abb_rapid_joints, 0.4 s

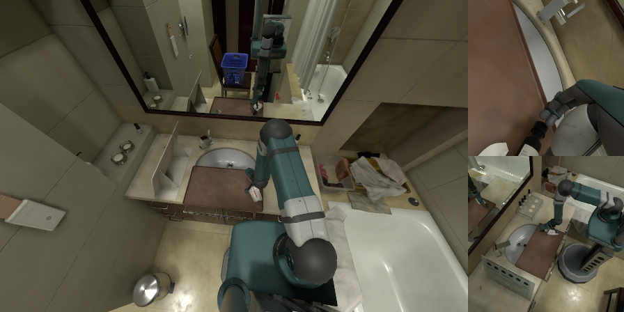R joints -17 69 116 -46 -20, 496 138 824, 15 -17 -97, 84 54 3, 64, tips 16 -4 123, 21 76 125, 6 73 125. Torso joints 813. Base. Head 8 55. Camera 9 184 1755, 57 8 -82, 14 -99 0
MoveAbsJ [-17.2,69.2,116.3,-46.1,-20.0], vmax, fine, tool0;
g_MoveTo 63.7;
Set_thumb [15.9,-3.9,123.0];
Set_index [21.0,76.4,125.4];
Set_middle [6.5,73.2,124.6];
Set_torso [813.5];
Set_base [0.0,0.0,0.0];
Set_head [8.0,54.9];

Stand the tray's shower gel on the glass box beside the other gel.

MoveAbsJ [-17.8,72.2,115.8,-50.1,-18.8], vmax, fine, tool0;
g_MoveTo 30.8;
Set_thumb [24.0,18.2,123.1];
Set_index [20.9,75.5,125.4];
Set_middle [5.1,49.4,114.7];
Set_torso [812.5];
Set_head [8.0,54.8];
